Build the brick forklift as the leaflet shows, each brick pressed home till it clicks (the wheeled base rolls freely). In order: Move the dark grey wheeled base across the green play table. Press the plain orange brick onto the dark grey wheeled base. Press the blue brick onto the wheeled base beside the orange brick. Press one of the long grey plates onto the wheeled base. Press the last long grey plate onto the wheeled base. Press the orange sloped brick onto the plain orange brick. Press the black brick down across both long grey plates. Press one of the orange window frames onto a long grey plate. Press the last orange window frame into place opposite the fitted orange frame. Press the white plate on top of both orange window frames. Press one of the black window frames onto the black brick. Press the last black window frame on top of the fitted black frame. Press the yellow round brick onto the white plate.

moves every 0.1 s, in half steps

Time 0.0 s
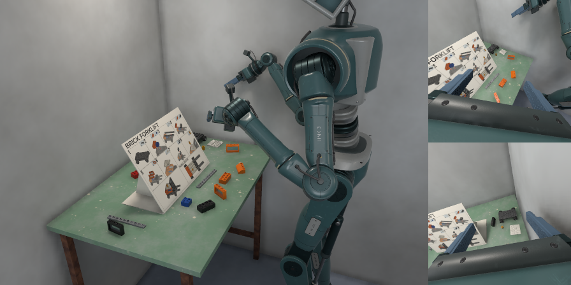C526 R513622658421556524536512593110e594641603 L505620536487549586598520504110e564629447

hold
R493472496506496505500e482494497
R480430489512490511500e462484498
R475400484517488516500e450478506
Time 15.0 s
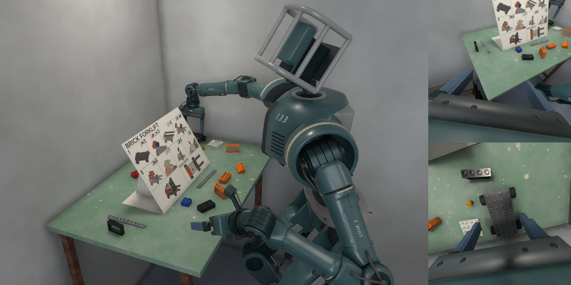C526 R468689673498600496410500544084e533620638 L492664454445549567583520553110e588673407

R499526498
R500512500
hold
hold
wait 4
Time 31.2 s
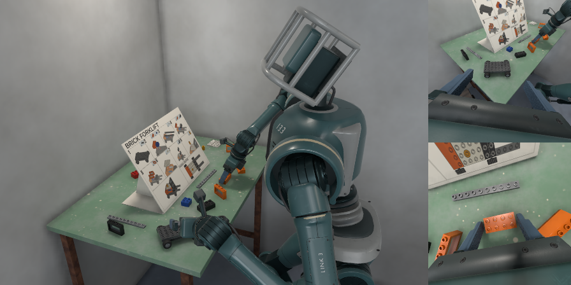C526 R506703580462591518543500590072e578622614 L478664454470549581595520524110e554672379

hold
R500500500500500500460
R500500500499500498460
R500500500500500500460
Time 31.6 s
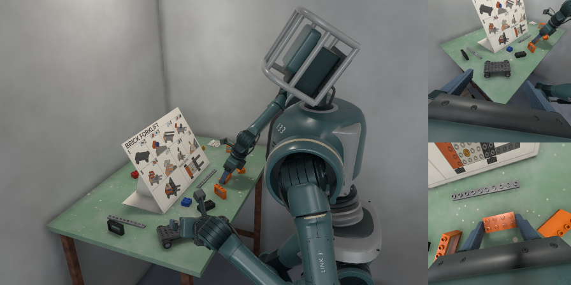C526 R506703580462591518543500590063e578621614 L478664454470549581595520524110e554672379

R500498500500500500460
R500500500500500500490
R500500500500500500490
R500500500500500500490
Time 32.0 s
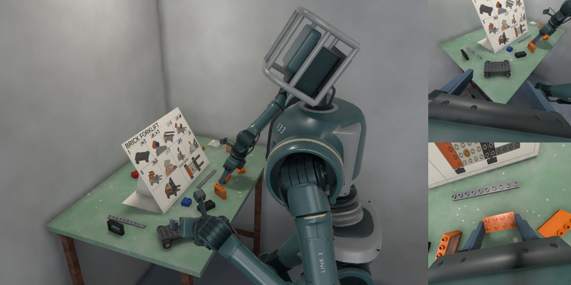C526 R506703579462591518543500590063e578621614 L478664454470549581595520524110e554672379

R500500500
hold
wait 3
R500478500
R499452496
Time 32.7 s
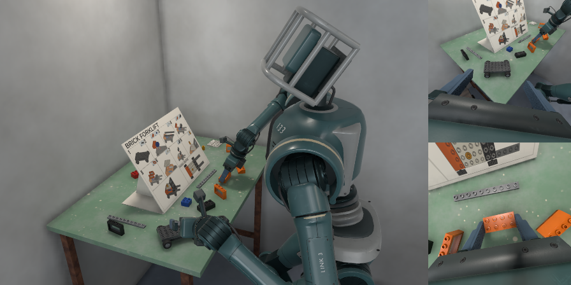C526 R506700579462591518543500590063e578621614 L478664454470549581595520524110e554672379

R490432480500496500500
R478428461500490500500
R462440434500482500500
R451460416500478500500e410498491
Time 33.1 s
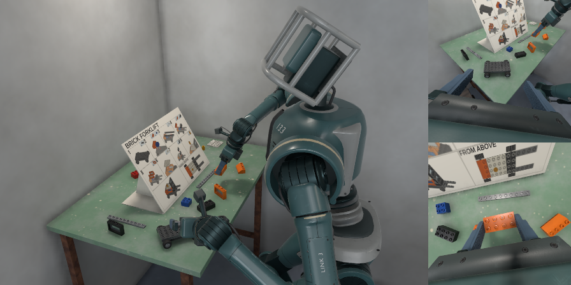C526 R500687569461591514534500594063e574619614 L479664454470549581595520524110e554672379

R446478405500476500500e393504483
R445488403500476500500e390510471
R447496403500476500500e394514464
R447500403498476501500e400512458
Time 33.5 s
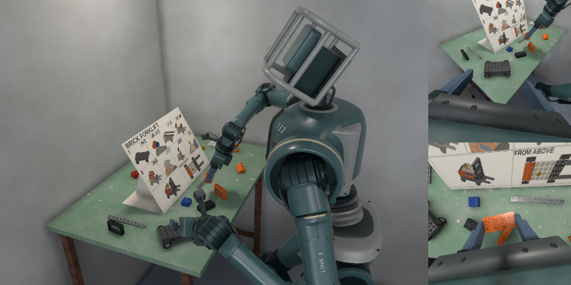C526 R488685550459591508518500598063e552620609 L478664454470549581595520524110e554672379

R445500403498476501500e405508452
R445498403498476501500
R445498403500476500500
R447498403500474500500
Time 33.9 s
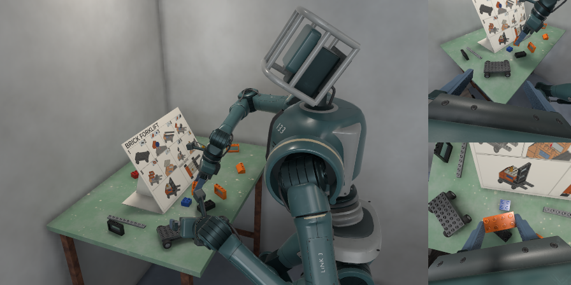C526 R477685530459591500500500600063e532622598 L478664454470549581595520524110e554672379

R447498403500474500500
R447498403498476501500e434500432
R447498403498476501500
R447498403499476502500
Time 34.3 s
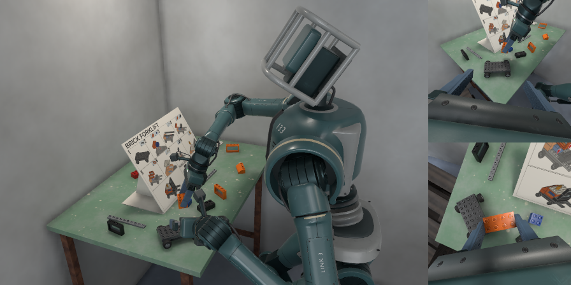C526 R465684509460591492482500598063e518623584 L478664454470549581595520524110e554672379

R448498405499476502500
R451500408500476500500
R456504419500478500500
R462512432498482501500
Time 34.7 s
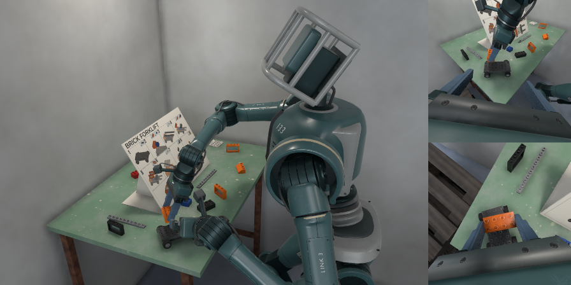C526 R455685491461591486466500594063e509624568 L478664454470549581595520524110e554672379

R472522452498488501500
R483526470500492500500
R492524486
R497518497
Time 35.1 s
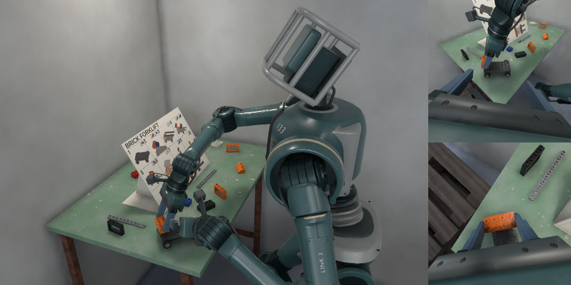C526 R451690486462591484462501592063e506627560 L478664454470549581595520524110e554672379

hold
R500502500
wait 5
R502508501501502502500
R506514505
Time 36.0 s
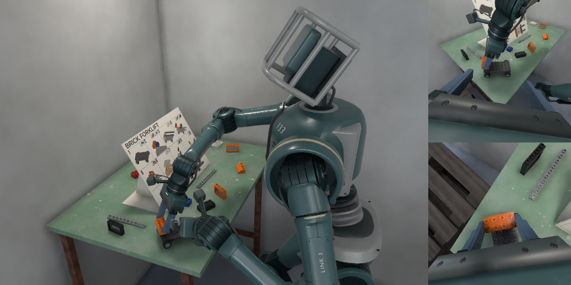C526 R451691486461591484462500593063e507628560 L478664454470549582595520524110e554672379

R503516503
R501510502
hold
hold
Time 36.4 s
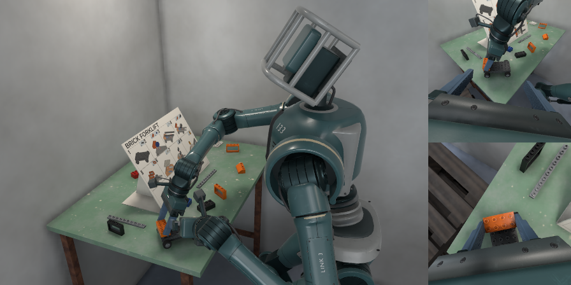C526 R452693486461591484463500593063e507629560 L478664454470549581595520524110e554672379

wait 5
R500504500
R500506500
R502506499
R500504500
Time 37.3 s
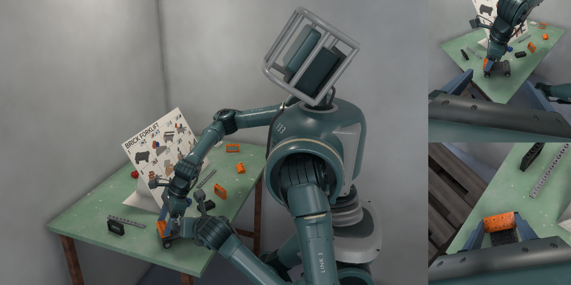C526 R452694486461591484463500593063e507630560 L478664454470549581595520524110e554672379

R500504500
hold
R500504500
hold
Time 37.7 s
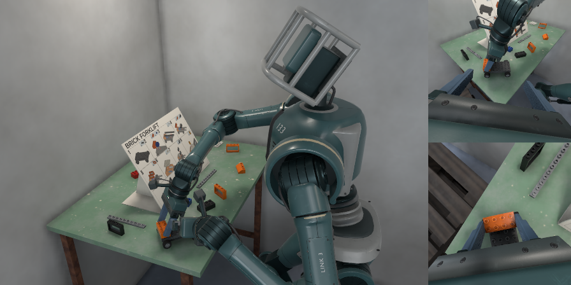C526 R452695486461591484462500593063e507630560 L478664454470549581595520524110e554672379

hold
R500506500
R502514499501500498500
R502524501503500495500
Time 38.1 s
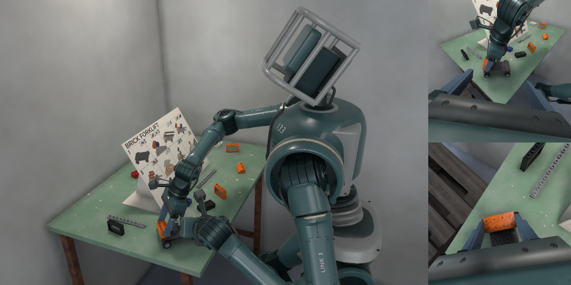C526 R452695486461591484463500593063e507630560 L479664454470549581595520524110e554672379

R504534501502500493500
R507544502504500493500e499510488
R507542502
R504532501505500494500
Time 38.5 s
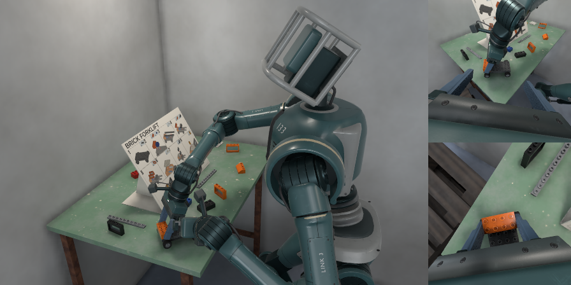C526 R452698486462591485462499593064e507630558 L479664454470549581595520524110e554673379

R504522501501502496500
R505522503496500495500
R504522501498500494500
R502522501501500496500
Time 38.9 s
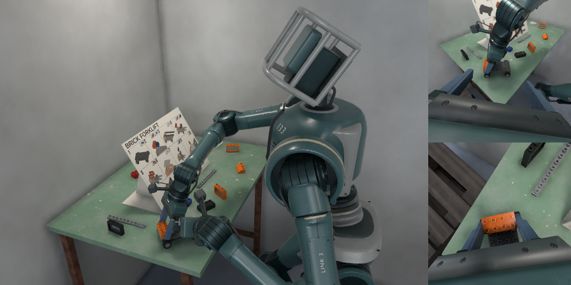C526 R452698486463591484462500593064e507631559 L479664454470549581595520524110e554673379

hold
hold
hold
R504514501
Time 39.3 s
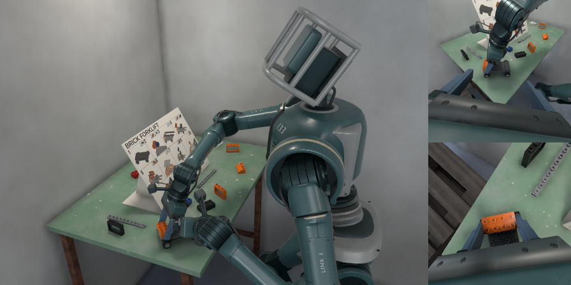C526 R452698486463591485462500593063e507631559 L479663454470549581595520524110e554673379

R502508501501500498500
R500504500500500500500
R499502498
R500500500
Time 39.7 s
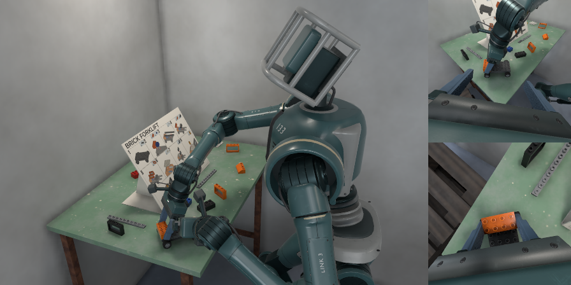C526 R452698486463591485462500593063e507631559 L478664454470549581595520524110e554673379

R500500500500500500510
R500500500500500500509
hold
hold
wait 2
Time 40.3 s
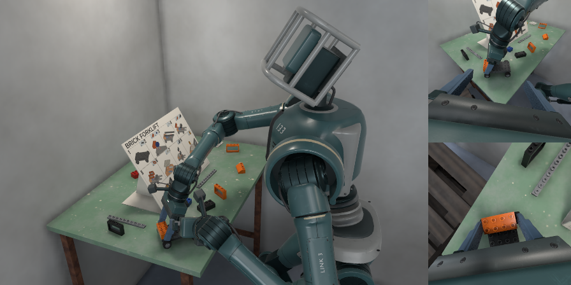C526 R452698486463591485462500593072e507631559 L478663454470549581595520524110e554673379

R500476500
R501452504500502500500
R505430524500510500500
R512428549500520500500
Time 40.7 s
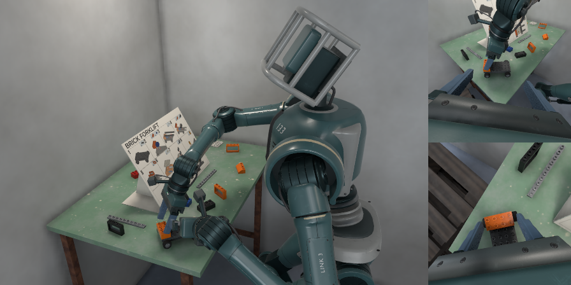C526 R452689488462591486465500594072e507626561 L478664454470549582595520524110e554673379

R520444569499530502500
R523468581499536502478
R523488587501538502500
R523498587500540500500
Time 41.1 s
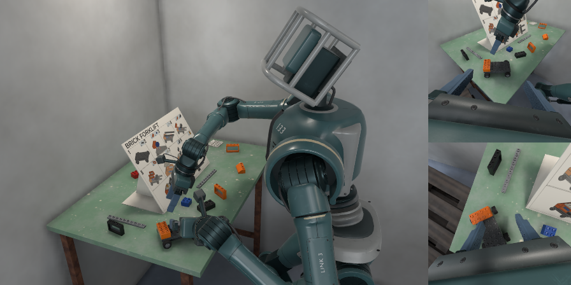C526 R457681504458591495488500599062e511622574 L478664454470549582595520524110e554673379

R523504587500540500500e529494550
R524506589501538502500
R526510588501538502500
R527520586501538502500
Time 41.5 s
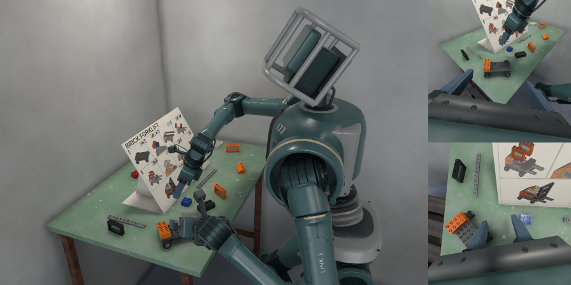C526 R462682522457590507517501599050e519622585 L478664454470549582595520524110e554673379

R522532577502534501500
R519542565502528499500
R513546544500520500500
R507546525500510500500
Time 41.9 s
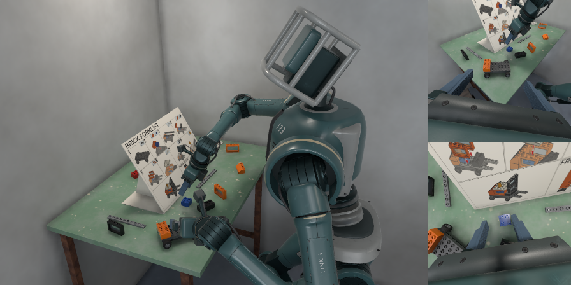C526 R467690536459590516537500593050e525626591 L478664454470549582595520524110e554673379

R503536510500504500500
R501524502e499506496
R500512500
hold
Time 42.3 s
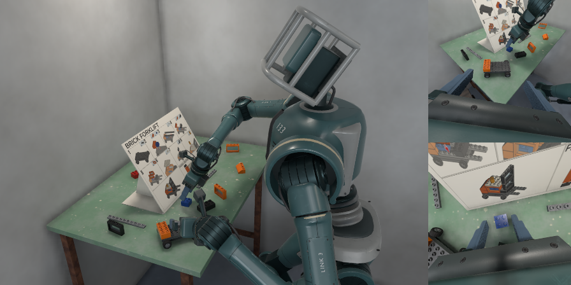C526 R467695537459590517539500592050e526628591 L478664454470549581595520524110e554672379

hold
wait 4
R500514500502500499500
R501526502
R501532502
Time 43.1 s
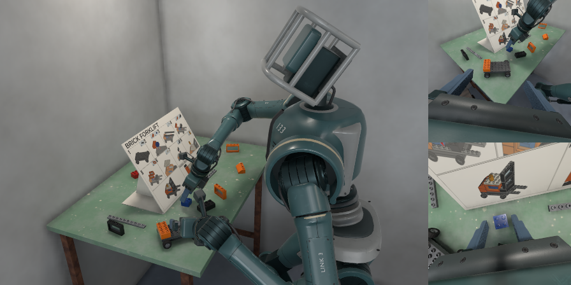C526 R467698537459590517538500592050e525630590 L478664454470549581595520524110e554672379

R500528500500498500490
R502522499
R500514500
hold
